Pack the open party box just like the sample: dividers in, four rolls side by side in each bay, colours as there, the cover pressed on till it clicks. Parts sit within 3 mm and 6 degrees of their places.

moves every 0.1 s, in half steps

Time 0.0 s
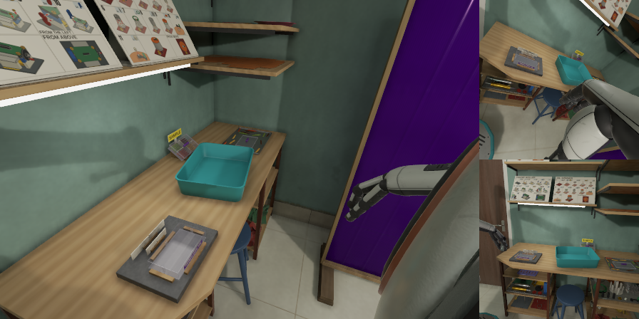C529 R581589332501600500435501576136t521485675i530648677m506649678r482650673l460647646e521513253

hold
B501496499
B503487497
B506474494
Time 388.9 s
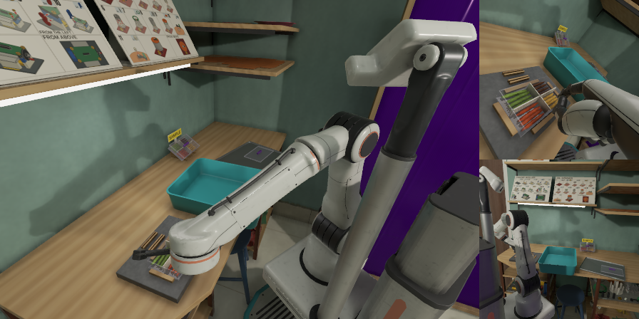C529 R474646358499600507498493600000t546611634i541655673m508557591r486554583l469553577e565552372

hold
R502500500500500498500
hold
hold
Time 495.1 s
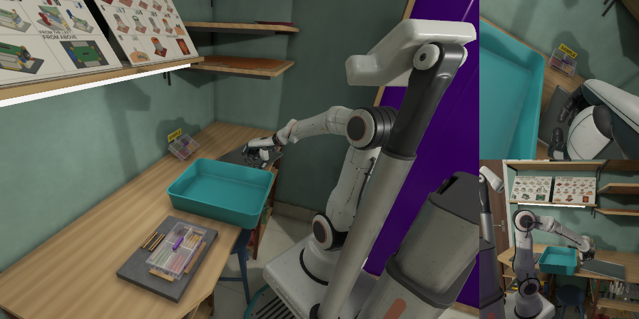C529 R523649495486599510421483560002t525549655i525584657m509561606r486557594l470556585e583549382

R529542498
R513532498i501500500
R504518499500500498500
hold
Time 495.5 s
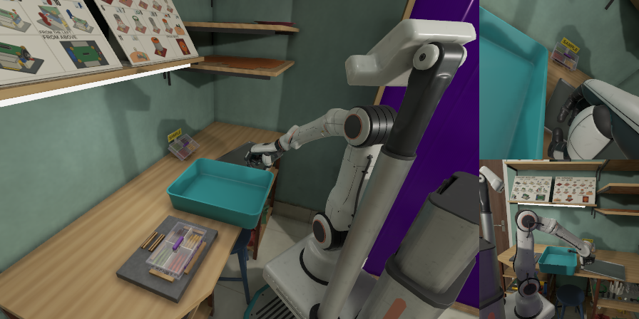C529 R526655495487599509421484560002t525549655i526584657m509561606r486557594l470556585e582549384

Ri499500500
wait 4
R500500498
hold
hold
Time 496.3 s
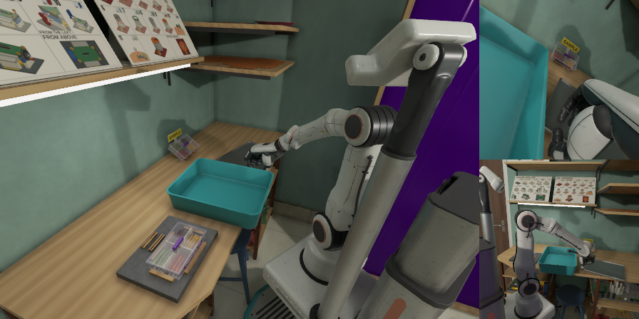C529 R526655495487599509421484559002t525549655i525584657m509561606r486557594l470556585e583549384

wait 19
R498506498
R496516497
R496524497
R500528500
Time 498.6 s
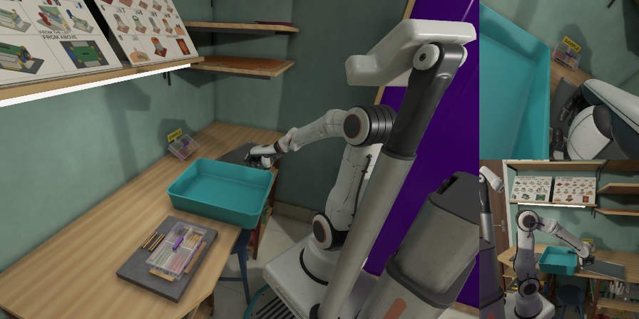C529 R525658495487599509421484559002t525549655i525584657m509561606r486557594l470556585e582549385

R502522500
R502514498
Ri501500500
hold
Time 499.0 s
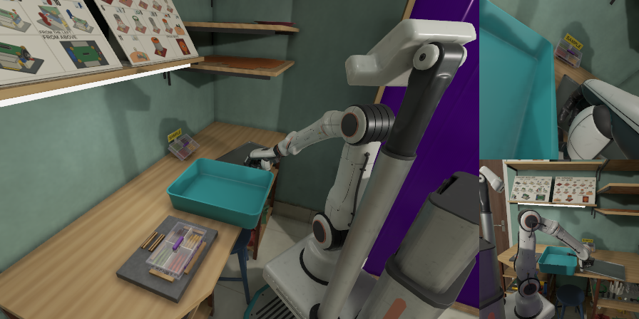C529 R526661494487599509421484559002t525549655i526584657m509561606r486557594l470556585e582549387

R500498500
Rt500505500i500495500
hold
Rt500505500i500495500
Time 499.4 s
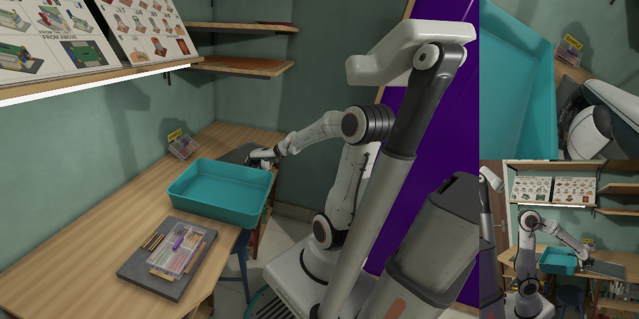C529 R525661494487599509421484559000t525554655i526580657m509561606r486557594l470556585e582549387

Rt499504500i500495500
Ri500495500
Rt500504500i500496500
Rt500501499i500498499m500501500l501500499
Rt501506496i501493496m500501497r500500497l501500497
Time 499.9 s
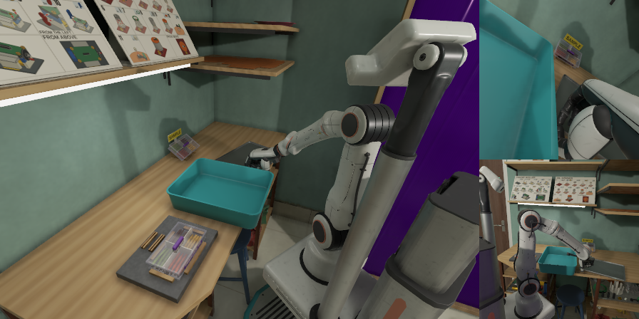C529 R525661494487599509421484559000t524557655i526576658m509561605r486557594l470556585e582549387

Rt502511493i503488492m500499495r500500496l501500496
Rt502514492i503486492m500500495r500500496l501500496
Ri502487492m500500495r500500496l501501496
R499500506t501515492i500487492m500500495r499500496l501501496
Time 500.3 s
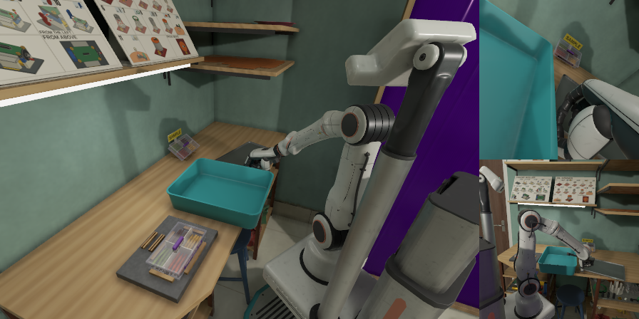C529 R525661495487599509421484560000t525556655i528575656m509562599r487557589l471556580e582549387

R497500518m500500496r499500496l500501497
R494500529500500500500m500500496r500501496l500501497
R493500535500502500500m500500496r500501496l500501497
R494500542m500500496r500501496l500501497
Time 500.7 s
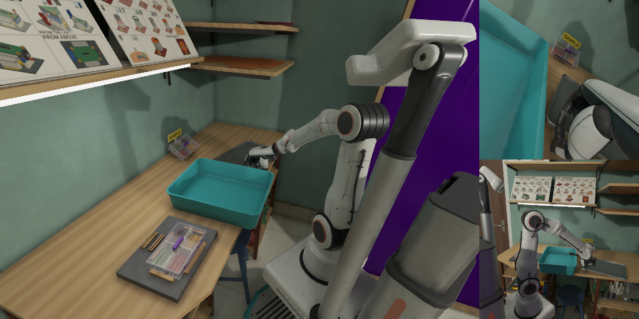C529 R524661500487599509422485560000t524556655i527575657m509562593r486557584l470558575e581550393

R493500546
R494500552502502500500m500502498r499502498l500501498
R495500556
R497500558
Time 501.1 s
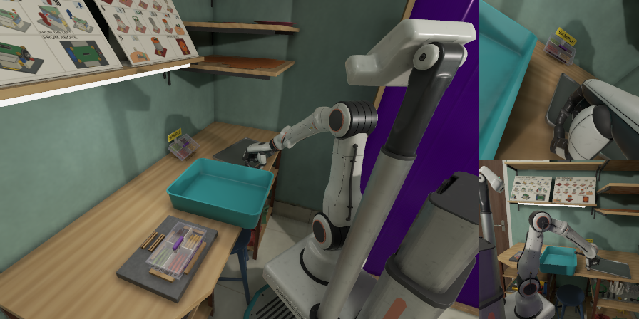C529 R523661511488599509422485561000t524556655i527575657m509563590r486559580l469559573e578551402

R498500563m500501499r500502499
R500500563502498500500
R504500564
R506500564502496502500
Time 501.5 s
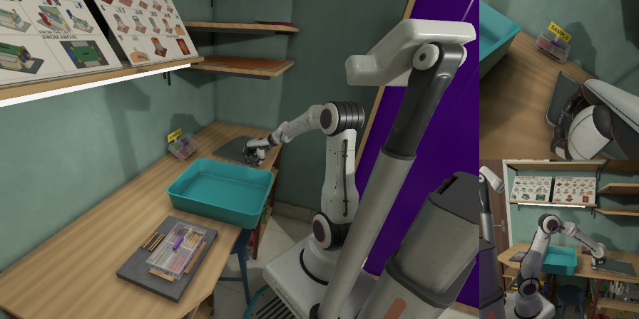C529 R523661525488599509421485560000t524556655i527575657m509564589r486561580l469559572e577555414

R510500565502494502500
R513500566502492500500
R516498562502490500500
R519498561502490500500
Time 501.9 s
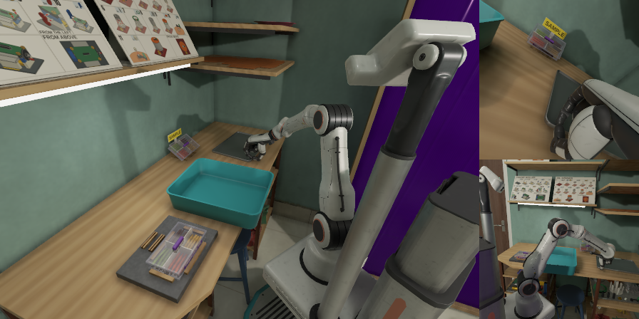C529 R526661539487599508418485555000t523557655i527575657m509564589r486561580l469559572e576561427

R520498555502490502500
R522498551502488502500
R523498547502486500500
R524498543502486500500
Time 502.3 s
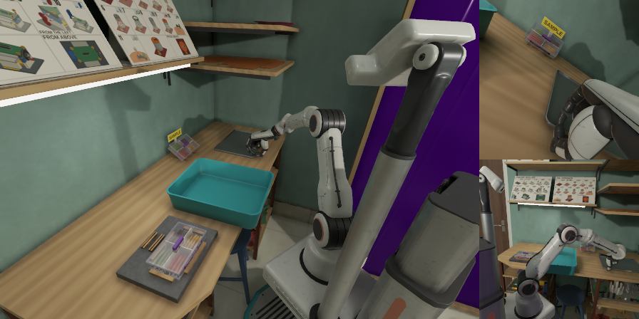C529 R530661551486599507413485547000t523557655i527575657m509564589r486561580l469559572e578569439

R523498537502488500500
R520498531500490502500
R517498526500490502500t504515491
R513498517t502508496i501493496
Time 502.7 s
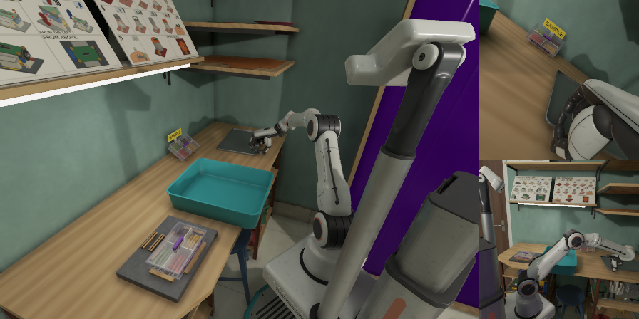C529 R535661558485599505409484539000t524557655i527575657m509564589r486561580l469559572e580576447

R505498507502498500500t499500500i500499500
Rt500499500i500501500
Rt500498500i500502500
Rt500497500i500503500
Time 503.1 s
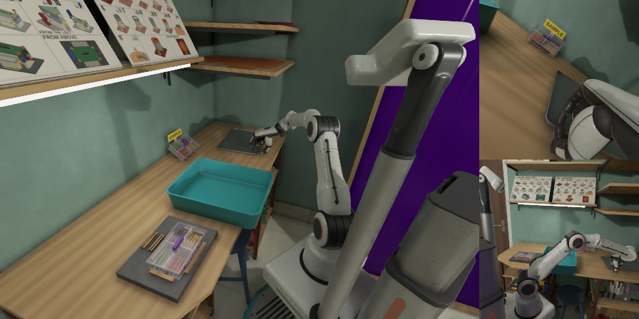C529 R535661560485599506409484538000t523555655i526576657m509564589r486561580l469559572e580577448

Rt500493500i499507500m500497504r500499502l500500503
Rt501495500i499507500m500499505r500497509l500499505
Rm500499508r500499507l501496506
Rm500500509r500499504l501498506
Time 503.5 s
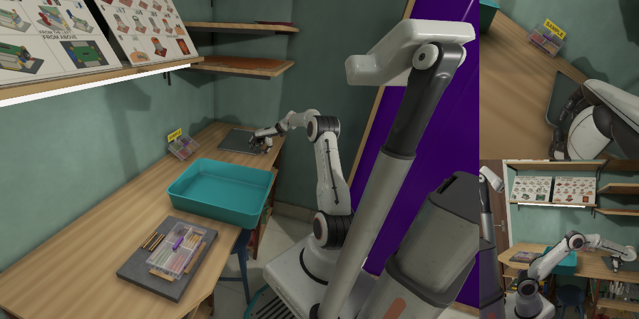C529 R535661560485599506409484538002t524550655i526584657m509562595r486558587l469557578e580577448

Rm500500503r500500503l500500504
R500492498m500500503l500501504
R500482498m500500503r500500503
R500470498r500500503
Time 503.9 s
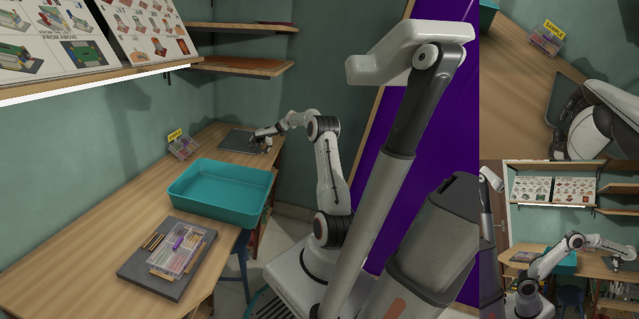C529 R535660560485599506409484538002t524549655i525584657m509562601r486558590l469557583e580577448

R500464498m499500503r500500503l501499501
R500470498m499500503r500499502l501499501
R500484498r500499502
hold
